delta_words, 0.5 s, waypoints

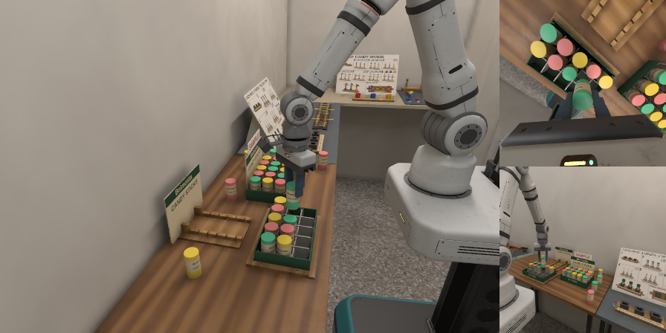R 104 426 697, 0 100 0, -49 0 87, 35. Base. Camera 569, -2 45 89, 100 4 0

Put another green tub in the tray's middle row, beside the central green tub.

R down 48 tipaway 0 close 6 B500500500
